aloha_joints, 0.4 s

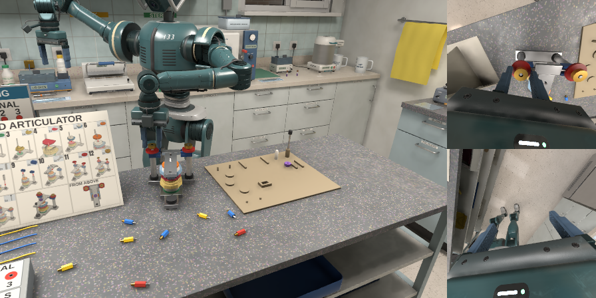R joints -23 123 37 114 -58 87 -140, 375 -301 341, 0 0 -100, 0 -100 0, 110. L joints 81 44 -84 93 -96 90 -110, 495 219 150, -1 0 -100, -36 93 0, 37. Torso joints 500. Base. Camera 1299 813 600, -83 -35 -43, -40 92 3
[1.418, 0.774, -1.473, 1.627, -1.672, 1.569, -1.926, 0.33, -0.396, 2.155, 0.652, 1.986, -1.010, 1.512, -2.443, 1.00, 0.500, 0.000, 0.000, 0.000]

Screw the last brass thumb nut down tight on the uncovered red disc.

[1.392, 0.772, -1.436, 1.631, -1.694, 1.591, -0.999, 0.33, -0.396, 2.155, 0.652, 1.986, -1.010, 1.512, -2.443, 1.00, 0.500, 0.000, 0.000, 0.000]
